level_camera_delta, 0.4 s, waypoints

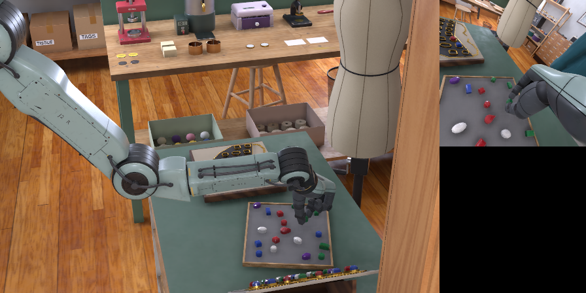R 192 945 1297, -8 99 9, 69 -2 73, 3, tips 19 39 149, 22 71 150, 8 52 85, -13 49 75. Camera 993, -1 49 87, 100 3 0

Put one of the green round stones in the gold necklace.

R410493611500500500497t500503499i500497499m500500500r500500501
